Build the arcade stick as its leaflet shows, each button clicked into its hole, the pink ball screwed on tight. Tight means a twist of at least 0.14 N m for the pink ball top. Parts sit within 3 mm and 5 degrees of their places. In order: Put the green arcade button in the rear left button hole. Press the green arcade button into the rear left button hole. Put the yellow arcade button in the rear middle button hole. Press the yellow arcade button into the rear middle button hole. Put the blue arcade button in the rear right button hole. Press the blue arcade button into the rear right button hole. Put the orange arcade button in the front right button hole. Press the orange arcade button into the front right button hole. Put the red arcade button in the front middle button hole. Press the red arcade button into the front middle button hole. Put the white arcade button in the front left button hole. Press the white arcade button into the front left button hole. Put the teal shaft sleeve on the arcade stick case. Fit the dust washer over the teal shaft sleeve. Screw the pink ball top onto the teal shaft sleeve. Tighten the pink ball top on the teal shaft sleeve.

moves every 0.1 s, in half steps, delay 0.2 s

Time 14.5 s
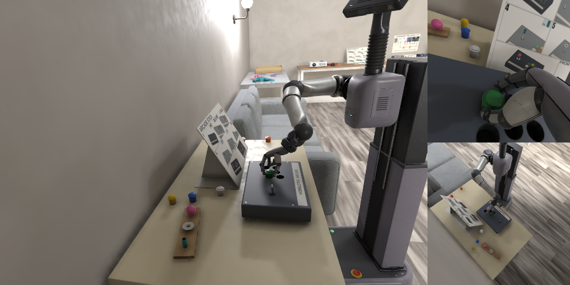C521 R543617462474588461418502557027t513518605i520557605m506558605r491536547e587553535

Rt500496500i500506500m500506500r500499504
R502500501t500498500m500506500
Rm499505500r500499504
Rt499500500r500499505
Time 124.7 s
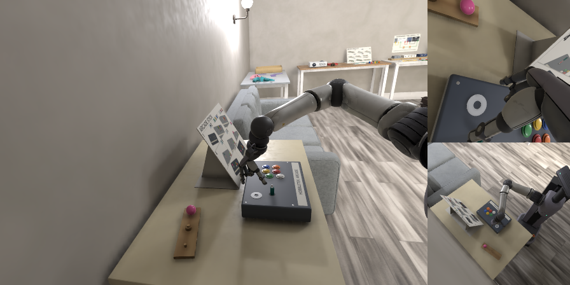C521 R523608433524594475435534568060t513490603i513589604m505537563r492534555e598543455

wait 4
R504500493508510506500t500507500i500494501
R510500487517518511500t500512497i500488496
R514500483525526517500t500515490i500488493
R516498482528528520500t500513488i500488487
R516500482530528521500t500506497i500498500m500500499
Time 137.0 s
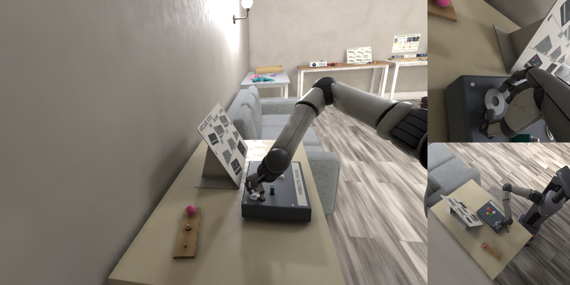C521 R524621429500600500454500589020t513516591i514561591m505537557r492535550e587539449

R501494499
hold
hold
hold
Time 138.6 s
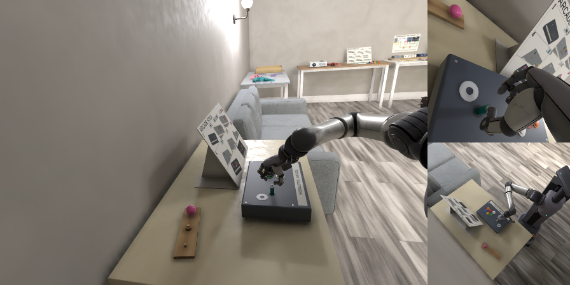C521 R539610431497600501430498571014t514520590i514556591m505537558r492534551e620575456

Rt501504500i501495500
Rt501503500i501495500
Rt501503500i501495500
Rt500503500i500495500
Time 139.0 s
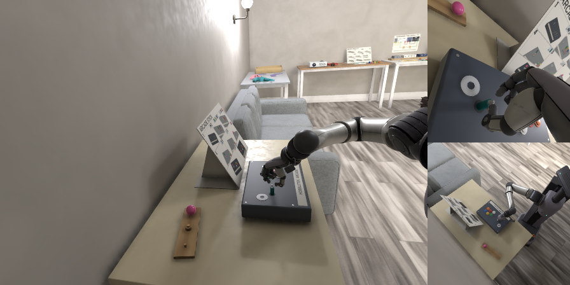C521 R539611431497600501429497571007t515524590i515551592m505536562r492534555e621576456

Rt499503500i500495500
Rt500503500i501495500
Rt500504500i501496500
Rt500504500i500497499
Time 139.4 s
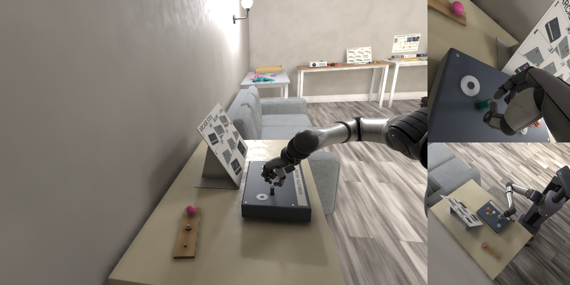C521 R540611431497600501429497571000t514528591i516545592m505536562r492534555e621576456

R497494497t500495500i499512500
R493484493500498500500t499486500i498519499
R482478487499496499500t497481501i497522500e472454511
R465484479499494496500t497486500i497516499e448412518
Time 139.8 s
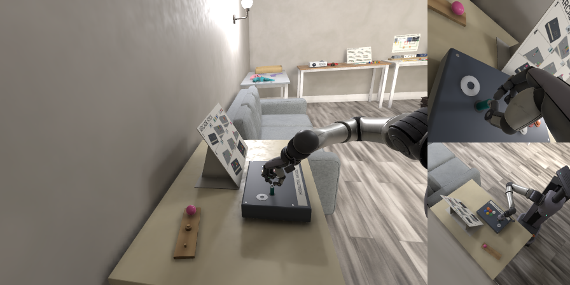C521 R539610431497600501429497571007t514525591i515553592m505536562r492534555e620576456

R458496474499492496500t498492500
R459510476t500496499i500504500
R472514483500496497500i500501500
hold
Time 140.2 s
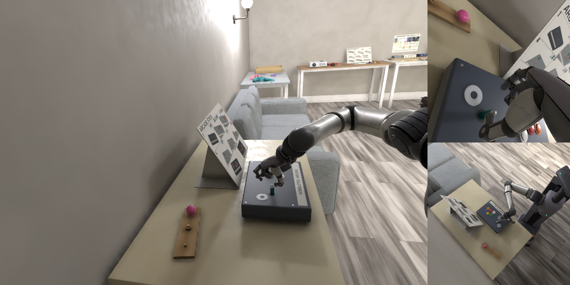C521 R534609428499600500427499568030t512511591i513569591m505536562r492534555e612562458

R494506494
hold
hold
hold
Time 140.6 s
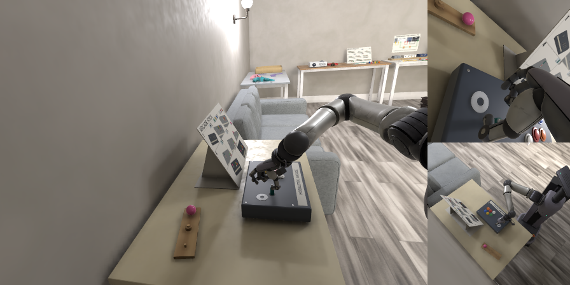C521 R532610427500600500426500567030t512510591i513569591m505536562r492534555e608556458

hold
R496514501
R493530504
R490546507
R489554508
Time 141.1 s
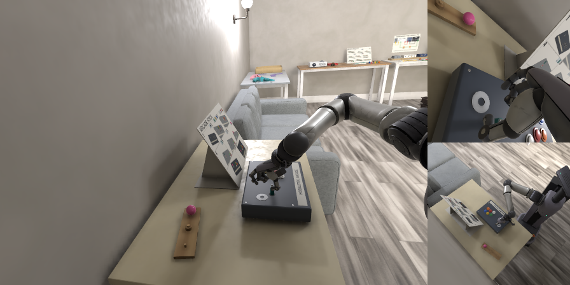C521 R532612427500600500426500567030t512510591i513569591m505536562r492534555e608555458

R491550506
R496542501
R499526499
R500514497
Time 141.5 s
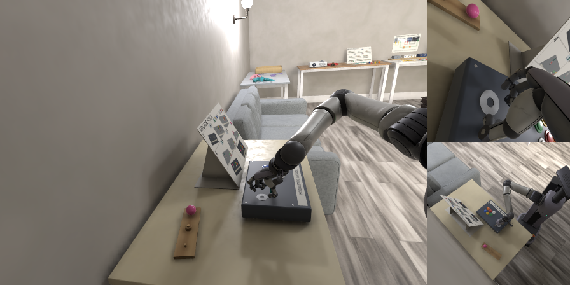C521 R530620428500600500426500567030t512510591i513569591m505536562r492534555e604551457

hold
Rt501503500i500496500
R500504500t501505500i500495500
R500504500500500500500t502505500
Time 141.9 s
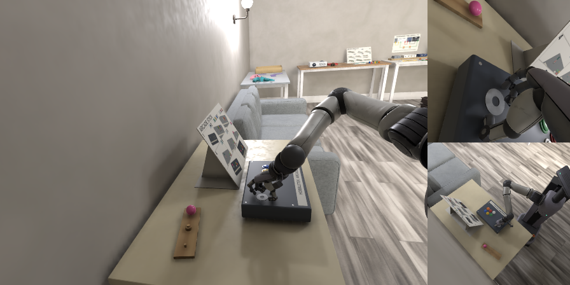C521 R530621428500600500426500567030t512510591i513568591m505536562r492534555e603550457

Rt502505500i501495500
Rt501504500i500495500
hold
Ri500496501
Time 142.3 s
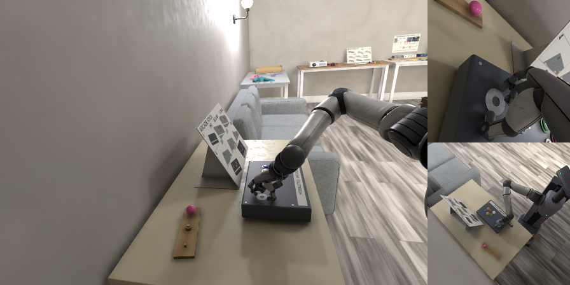C521 R530622428500600500426500567022t513515590i514562591m505536562r492534555e603551457

Rt500498500i500499500
Rt500501500i500498500m500500498r500500498
Rm500500497
Rt500503500i500497500r500500497
Rm500500497
Rr500500498
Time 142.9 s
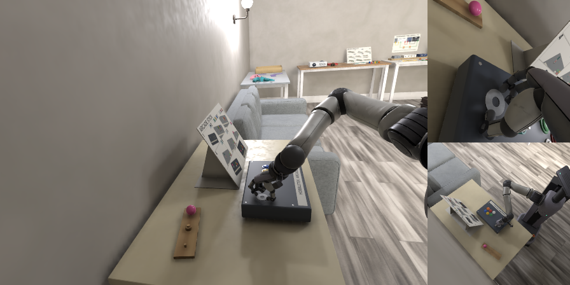C521 R530621428500600500426500567021t513516591i514561591m505537559r492534553e603551457

Rm500500498r500501498
hold
hold
R500502500
R500500500
hold
hold
R500498500
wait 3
R500496497
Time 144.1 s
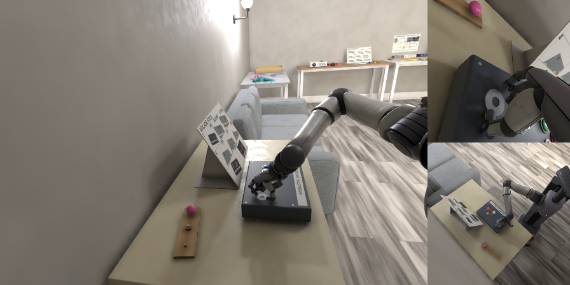C521 R530621428500600500426500567020t513516591i514561592m505537557r492535551e603551457

hold
R500496497
R500496497
R500494497
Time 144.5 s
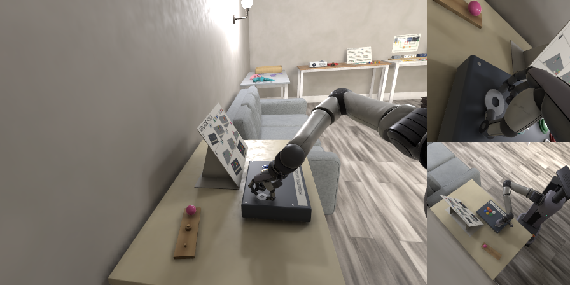C521 R530621428500600500426500567020t513516591i514561592m505537557r492535551e604551457

R500492497
hold
hold
hold
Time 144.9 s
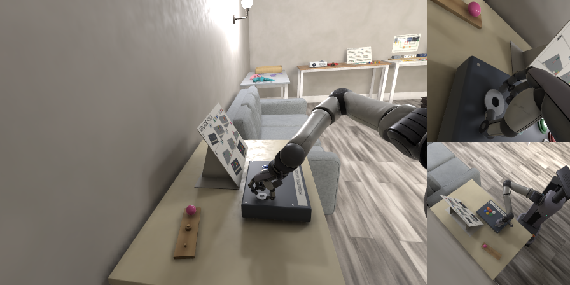C521 R530620428500600500426500567020t513516591i514561592m505537557r492535551e604551457

hold
R501492499
R501484499
R501474499
R500468497
R500464497
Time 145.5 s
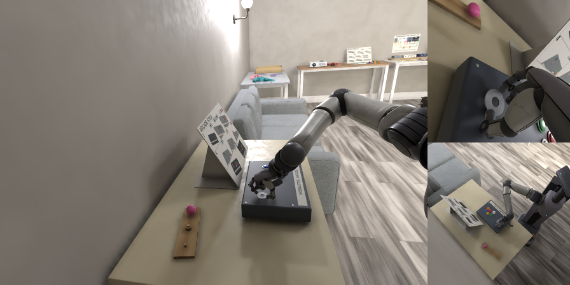C521 R530619428500600500426500567020t513516591i514561592m505537557r492535551e605552457

R499464499500502500500
R500466500500510500500
R500468500500522500500
R501472499500528500500
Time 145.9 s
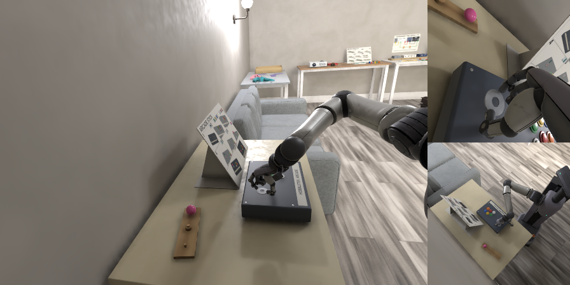C521 R530614428500600500426500568020t513516591i514561592m505537557r492535551e607553458

R501476499503532500500
R506478500503534500500
R508482500501534499500
R510482501500534500500
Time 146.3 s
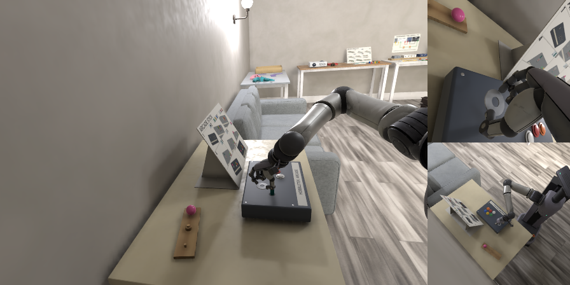C521 R530610428500600500437500577020t513516591i514561592m505537557r492535551e602547456

R513486501500534500500
R514490503500534500500
R517492503503534500500
R517494503503534500500
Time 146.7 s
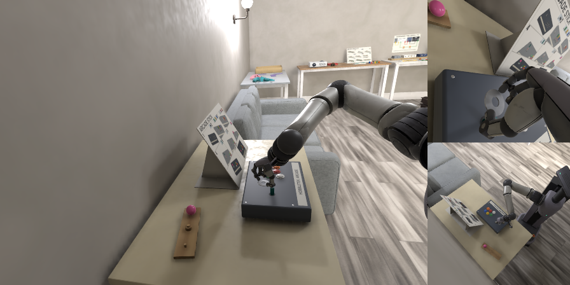C521 R532607429500600500452500588020t513516591i514561592m505537557r492535551e599543455

R517496503503534500500
R517498503500534500500
R518500504500534500500
R518502504500534500500
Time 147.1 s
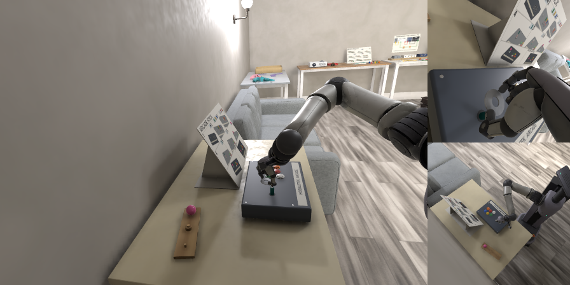C521 R534607430500600501469499595020t513516591i514561592m505537557r492535551e597540454

R518504504501534499500
R517510503501534499500
R514516503501532499500
R510518501501524501500
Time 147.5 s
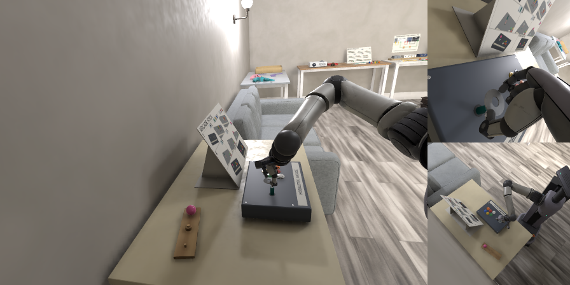C521 R537607431500600501487499599020t513516591i514561592m505537557r492535551e594539452

R506518500
R501514499
R501508499
hold
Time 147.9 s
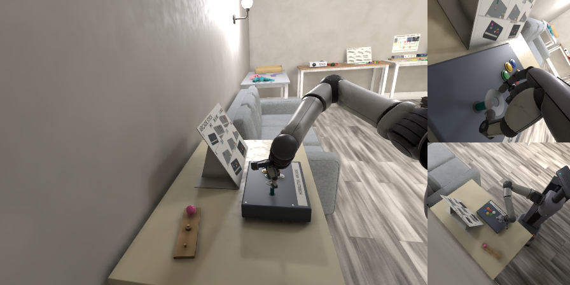C521 R539610431500600502499498600020t513516591i514561592m505537557r492535551e592538452

hold
hold
R501504499
R501510499
R501514499
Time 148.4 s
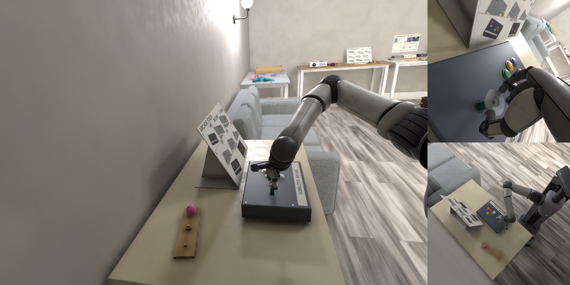C521 R539611431500600502499498600020t513516591i514561592m505537557r492535551e592539451

R501514499
R503512500
R504510501
R506508503
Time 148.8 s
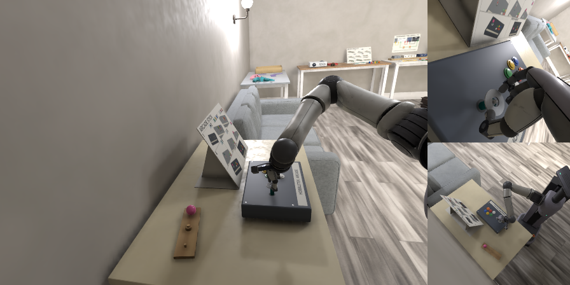C521 R539613431500600502499498600020t513516591i514561592m505537557r492535551e591539451

R504506504
R501506501
R499506499
R500506497
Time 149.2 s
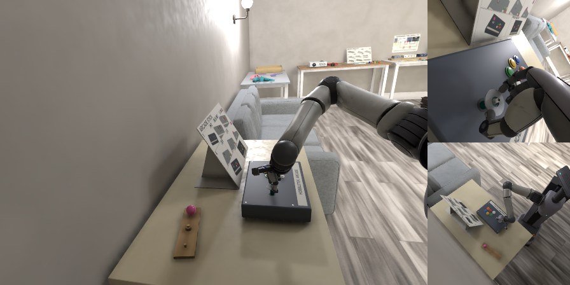C521 R540614432500600502499498600020t513516591i514561592m505537557r492535551e592540452

hold
R500500497
hold
hold
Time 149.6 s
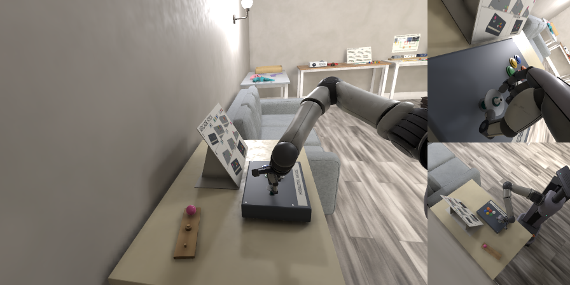C521 R539615432500600502499498600020t513516591i514561592m505537557r492535551e591540452

R501504499500500508500
R501510499500500517500
R504518499501500521500
R504522499501500521500
R503524497500500514500
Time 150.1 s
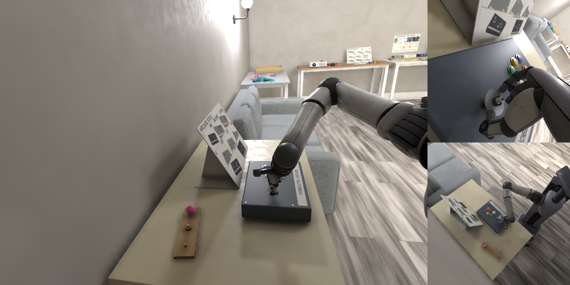C521 R539617432494600502500498600020t513516591i514561592m505537557r492535551e593541453

R500524497t500501499
R500520497t500501500i500499500
R501514499500500503500t500499500i500501500
R499508499t500497500i500503500
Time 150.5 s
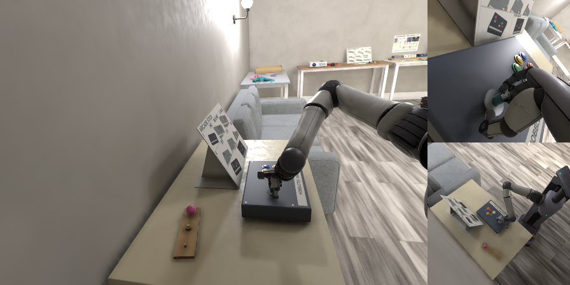C521 R540620432488599502500498600020t514516591i514561592m505537556r492535551e593543453

Rt499496500i499504500
Rt499495500i499505500
Rt499492502i499508501m500500502r500499502
Rt499492503m500500505r500499503
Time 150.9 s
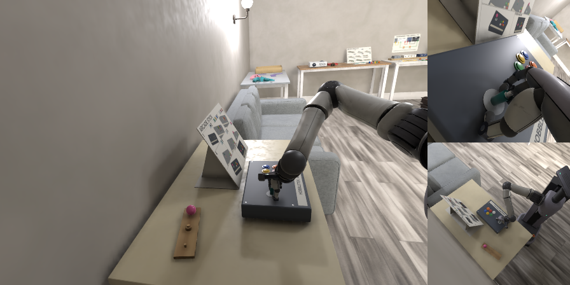C521 R539621432487599502500498600026t513512591i513565592m505537557r492535551e593543453

Rt500493502m500500506r500499504
Rt500494502i500501500m500500505r500500503
Rt501495501m500501504
Rt500495501m500501503
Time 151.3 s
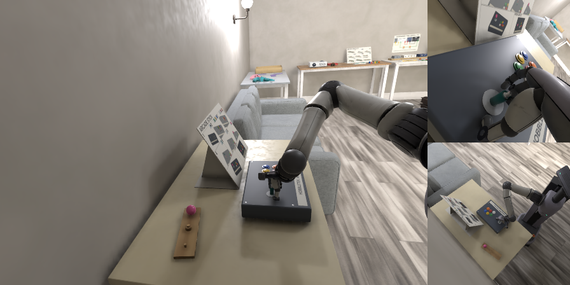C521 R539621432486599502500498600034t513507592i513571593m505536562r492533554e593543453

hold
R500500497
R500492497t500497501
R500478497
R500456497t500499501m500500499
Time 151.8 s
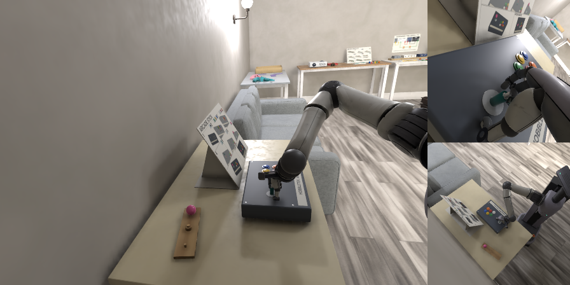C521 R539621432486599501500499600036t513505593i513571593m505537565r492534555e594543453

R500440497t500503499
R500432497t500504499m500500498
R500436500t500504499m500499498
R501456499t500502499
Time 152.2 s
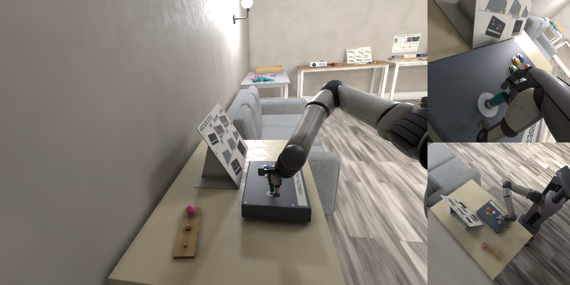C521 R539614432486599502500498600036t513505593i513571593m505537564r492534555e597543454

hold
hold
hold
hold
